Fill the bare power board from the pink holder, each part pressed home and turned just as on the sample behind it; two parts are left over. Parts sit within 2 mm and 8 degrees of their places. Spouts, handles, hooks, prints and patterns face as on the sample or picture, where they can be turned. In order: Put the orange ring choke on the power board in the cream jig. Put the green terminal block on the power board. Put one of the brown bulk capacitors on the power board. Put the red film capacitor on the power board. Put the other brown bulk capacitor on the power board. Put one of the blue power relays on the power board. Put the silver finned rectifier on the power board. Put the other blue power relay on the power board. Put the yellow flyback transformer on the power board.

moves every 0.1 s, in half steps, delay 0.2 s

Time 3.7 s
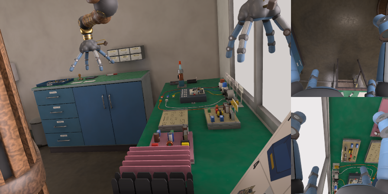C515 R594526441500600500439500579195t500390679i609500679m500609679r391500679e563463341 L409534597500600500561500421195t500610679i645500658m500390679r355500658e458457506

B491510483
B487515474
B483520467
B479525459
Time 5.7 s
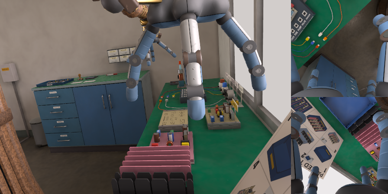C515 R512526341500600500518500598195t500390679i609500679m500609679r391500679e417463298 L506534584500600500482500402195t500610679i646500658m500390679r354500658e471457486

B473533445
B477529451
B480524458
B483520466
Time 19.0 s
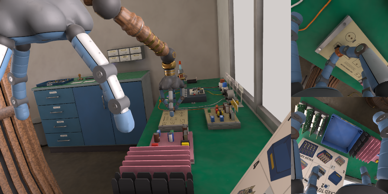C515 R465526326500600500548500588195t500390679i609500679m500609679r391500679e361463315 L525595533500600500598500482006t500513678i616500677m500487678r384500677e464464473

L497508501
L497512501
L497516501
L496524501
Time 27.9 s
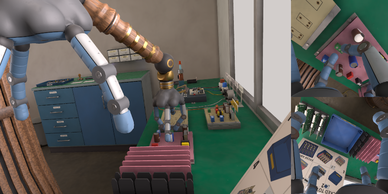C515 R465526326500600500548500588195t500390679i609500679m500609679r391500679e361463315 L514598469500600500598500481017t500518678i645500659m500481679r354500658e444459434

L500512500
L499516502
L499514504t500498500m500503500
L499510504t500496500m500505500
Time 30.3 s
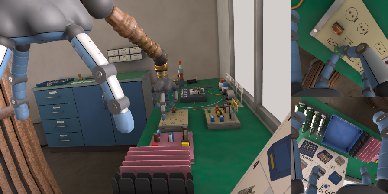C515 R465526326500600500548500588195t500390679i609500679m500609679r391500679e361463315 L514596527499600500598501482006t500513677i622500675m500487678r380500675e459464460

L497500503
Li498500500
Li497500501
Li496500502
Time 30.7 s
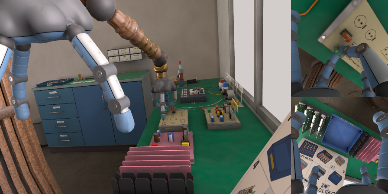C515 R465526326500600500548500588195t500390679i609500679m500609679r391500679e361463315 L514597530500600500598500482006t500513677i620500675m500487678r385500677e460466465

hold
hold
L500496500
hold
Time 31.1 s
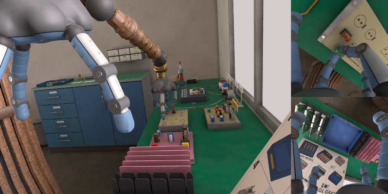C515 R465526326500600500548500588195t500390679i609500679m500609679r391500679e361463315 L514597530500600500598500482006t500513677i616500677m500487678r385500677e459466465

hold
hold
L496498501500498500500
L496500501
L496502501500498500500
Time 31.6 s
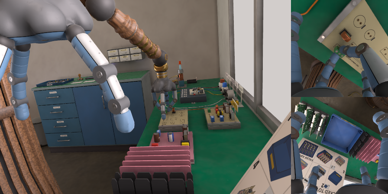C515 R465526326500600500548500588195t500390679i609500679m500609679r391500679e361463315 L514597530500600500598500482006t500513677i616500677m500487678r385500677e460466465

hold
L498504499
L498508499
L497512501
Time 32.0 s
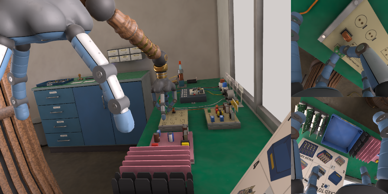C515 R465526326500600500548500588195t500390679i609500679m500609679r391500679e361463315 L514597530500600500599500483006t500513677i616500677m500487678r385500677e459466465

L498514499
L498516499
L498522499
L497526501
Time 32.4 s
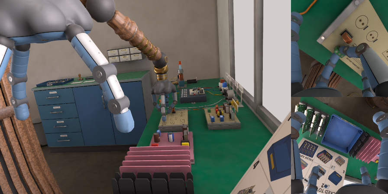C515 R465526326500600500548500588195t500390679i609500679m500609679r391500679e361463315 L514599530500600500599500483006t500513677i616500677m500487678r385500677e459467467

L497530501
hold
L496528501
hold
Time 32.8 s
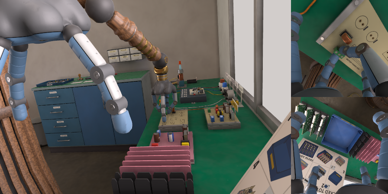C515 R464526326500600500548500588195t500390679i609500679m500609679r391500679e361462315 L514600530500600501599500483005t500512676i616500677m500487677r385500677e459467468

hold
L496516501
L496506501t500485491m500526484
L496500501t500494497m500509495
L496496501t500500499m500500499
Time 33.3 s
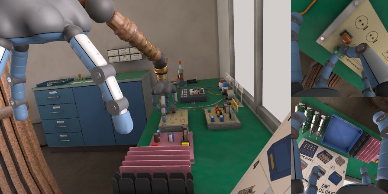C515 R465526326500600500548500588195t500390679i609500679m500609679r391500679e361463315 L514600530500600500599500483006t500512676i616500677m500487677r385500677e459467468

Lt500501499m500499499
Lm500500499
hold
L497496501i504500498m499500500r496500498
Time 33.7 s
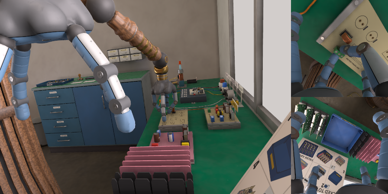C515 R465526326500600500548500588195t500390679i609500679m500609679r391500679e361463315 L514599530500600500599500483010t500515677i616500677m500485677r385500677e459467466

L498490499m499500500
L495484494m500501500
L492474472500506500500m501500500
L485466447500512500500e489482442
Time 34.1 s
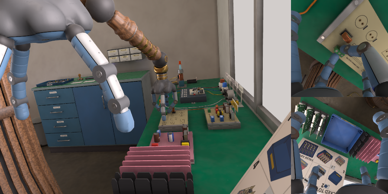C515 R465526326500600500548500588195t500390679i609500679m500609679r391500679e361463315 L514598530500600500599500483011t500515677i619500676m500484677r382500675e459467466

L479466416500518500500t500501501i508500496m500499501r492500496e475478421
L473472395500522500500t500506502i516500490m500495501r486500493e459482410
L472480384500524500500t500510502i516500490m500491501r480500488
L470490382499526502500i516500489
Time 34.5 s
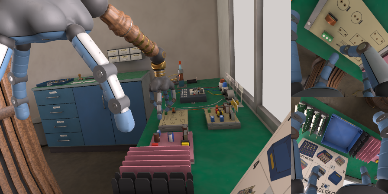C515 R465526326500600500548500588195t500390679i609500679m500609679r391500679e361463315 L511592516501600500596499473011t500515677i623500674m500484678r378500673e455463453

L472496382499526502500t500505501i512500491r487500491
L471502386499524502500i509500493m500497501r491500493
L474506385499524502500
L474508385499524502500i503500497e449488455
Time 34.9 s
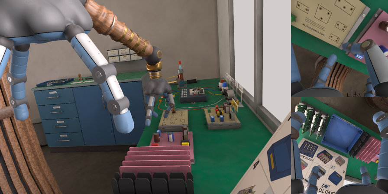C515 R465526326500600500548500588195t500390679i609500679m500609679r391500679e361463315 L504590489501600500589500454028t500524679i642500661m500476678r358500661e442460433

L475508393500524500500e456488461
L477510407498520499500r499500499
L483508440497514501500i504500496
L493504470i505500496
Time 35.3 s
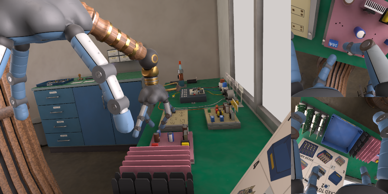C515 R465526326500600500548500588195t500390679i609500679m500609679r391500679e361463315 L499592464501600501579500439030t500525679i643500661m500475679r355500658e429458422

L498502493500502500500
hold
L499500502i501500499
hold
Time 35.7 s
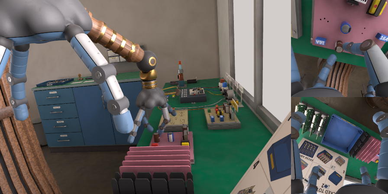C515 R465526326500600500548500588195t500390679i609500679m500609679r391500679e361463315 L497593458500600501576500435030t500525679i646500658m500475679r354500657e424458419

hold
L499508504
L499516504
L499520504
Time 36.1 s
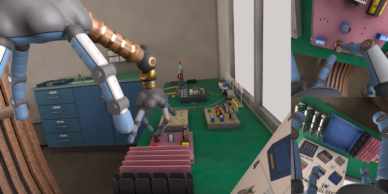C515 R465526326500600500548500588195t500390679i609500679m500609679r391500679e361463315 L497593457500600500576500435030t500525679i646500657m500475679r354500657e424458419

L501520504t500497500m500503500
L499516502498500499500t500495500m500505500
L499508502t500495500m500505500
Lt500495500m500506500
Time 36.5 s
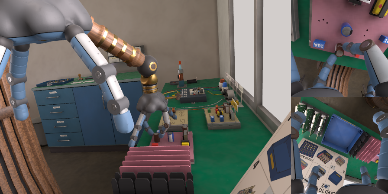C515 R465526326500600500548500588195t500390679i609500679m500609679r391500679e361463315 L497598458500600500576500435027t500523679i646500657m500476679r354500657e425460421

Lt500499499m500502499
Lt500491495i497500503m500515492r504500503
Lt500482488i493500506m500527482r507500506
L499490504t500476484i493500506m500534476r508500506
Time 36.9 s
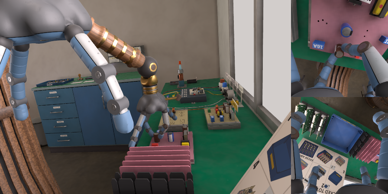C515 R465526326500600500548500588195t500390679i609500679m500609679r391500679e361463315 L497598458500600500576500435021t500520679i646500657m500479680r354500657e425461422

L499476504500502500500i492500506r508500506
L501462509500508500500i492500506r508500506
L507456517500518500500i492500506r508500505
L514462530499536502500t500478486i492500505r508500505
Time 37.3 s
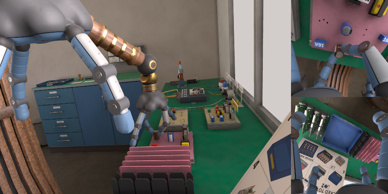C515 R465526326500600500548500588195t500390679i609500679m500609679r391500679e361463315 L497595458500600500575500434017t500518678i638500664m501481678r363500665e425460421

L522472545499552502500i492500505r508500505
L529486560500566500500i492500505r508500505
L533496569500578500500i492500505r508500505e515544551
L533500574498586499500i492500504m499533477r509500504e519548559
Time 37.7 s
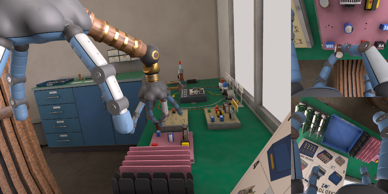C515 R465526326500600500548500588195t500390679i609500679m500609679r391500679e361463315 L501587465500600500550500413017t500518678i628500671m501481678r373500671e424460421

L536500572498588499500r508500504
L537500575498588499500
L535500574498588499500i496500502
L535500574499588497500e521538572
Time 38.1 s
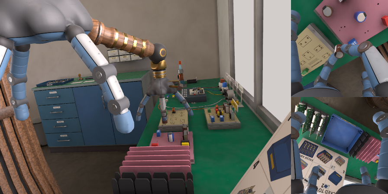C515 R465526326500600500548500588195t500390679i609500679m500609679r391500679e361463315 L510587481499600500486500401017t500518678i619500675m500481678r382500676e427471433

L535500574499588497500e526530571
L535498574499588497500
L537498575499588497500
L536498572501586498500
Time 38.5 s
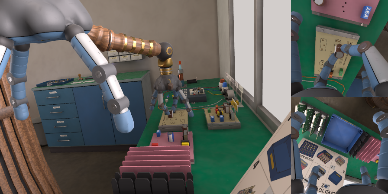C515 R465526326500600500548500588195t500390679i609500679m500609679r391500679e361463315 L518587497499600500426499433017t500518678i616500677m500481678r384500677e431480449

L536500572501586498500e539506569
L536498572499588497500e543498568
L536498570499588497500e543496568
L531504567501582498500e542492566
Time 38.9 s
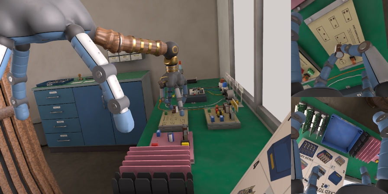C515 R465526326500600500548500588195t500390679i609500679m500609679r391500679e361463315 L527588513499600500400499494017t500518678i616500677m500481678r384500677e438484466

L529510562501572498500e539490563
L523514547501556498500e535488555
L515518532501540498500
L509516518501524498500
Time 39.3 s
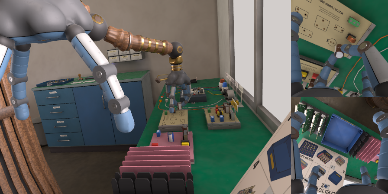C515 R465526326500600500548500588195t500390679i609500679m500609679r391500679e361463315 L534590527499600500414499552017t500518678i616500677m500481678r384500677e446483481

L501512509501510498500
L499504502501504498500
hold
hold
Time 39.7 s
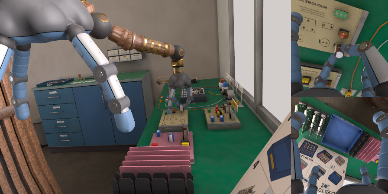C515 R465526326500600500548500588195t500390679i609500679m500609679r391500679e361463315 L536594531499600500424499565017t500518678i616500677m500481678r384500677e450481488

hold
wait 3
L496496499
hold
hold
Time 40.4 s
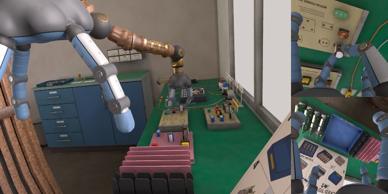C515 R465526326500600500548500588195t500390679i609500679m500609679r391500679e361463315 L536594531500600500424499565017t500518678i616500677m500481678r384500677e450481488

hold
L497500501
L497502501500498500500
L497504501
L498506499
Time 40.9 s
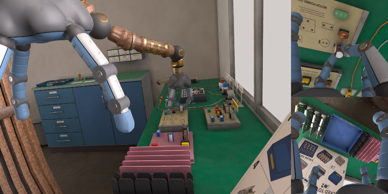C515 R465526326500600500548500588195t500390679i609500679m500609679r391500679e361463315 L536594531500600500424499565017t500518678i616500677m500481678r384500677e450481488

L496510499
L496514499
L496518499
L496524499
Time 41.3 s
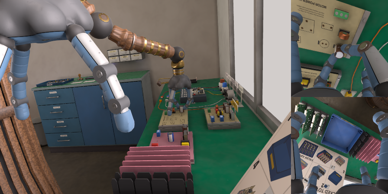C515 R465526326500600500548500588195t500390679i609500679m500609679r391500679e361463315 L536595531500600500424499565017t500518678i616500677m500481678r384500677e451481489

L496528501498500499500
L496532501
L496532499
L496530499
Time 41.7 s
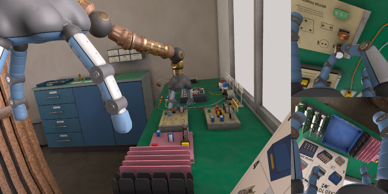C515 R464526326500600500548500588195t500390679i609500679m500609679r391500679e361463315 L536596531500600500423500564017t500518677i616500677m501482677r384500677e452480491

hold
hold
L496518501
L496506501t500483490m499525485
L496500499t500494497m500509496
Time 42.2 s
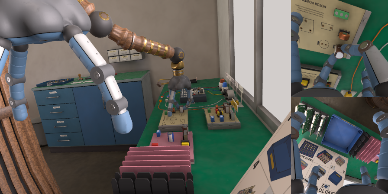C515 R464526326500600500548500588195t500390679i609500679m500609679r391500679e361462315 L536596531500600501423500564017t500519677i616500677m501482677r384500677e452480491

L496496499t500500499m500500499
Lt500501500m500499500
Lt500500499
hold
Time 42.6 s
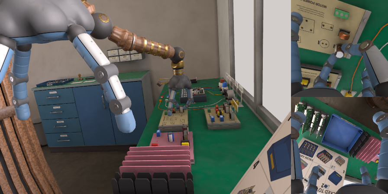C515 R465526326500600500548500588195t500390679i609500679m500609679r391500679e361463315 L536596531500600500424500564021t500521678i616500677m501480677r384500677e451481489

L496496501m500501499
L496486499
L495472496500498500500
L490454484500490500500
